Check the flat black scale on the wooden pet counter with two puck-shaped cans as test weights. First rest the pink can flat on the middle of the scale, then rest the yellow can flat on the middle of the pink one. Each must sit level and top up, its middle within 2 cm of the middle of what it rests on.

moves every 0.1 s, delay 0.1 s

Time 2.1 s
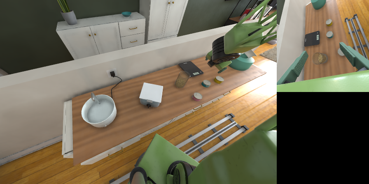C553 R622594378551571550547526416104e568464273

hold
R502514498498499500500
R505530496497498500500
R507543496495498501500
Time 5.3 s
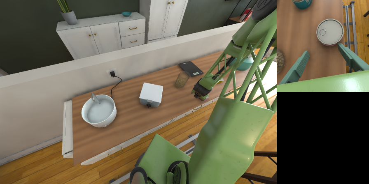C553 R636677371541586530560500420092e605508340

hold
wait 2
R498489499500501500512
R497478497
R501469495500502500500
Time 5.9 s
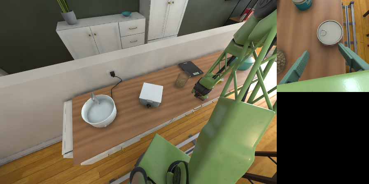C553 R635674371542586530559500419098e604506339

R510469497500504500500
R521480500500505500500
R528493502500504500500
R527503503
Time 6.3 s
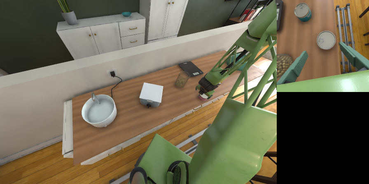C553 R641664370543586528555500416104e602497329

R519503501500501500500
R510503501
hold
R500500500
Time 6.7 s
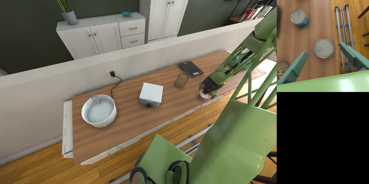C553 R648665371543586527553500415104e607499328

hold
R500502500
R502510501
R504519503
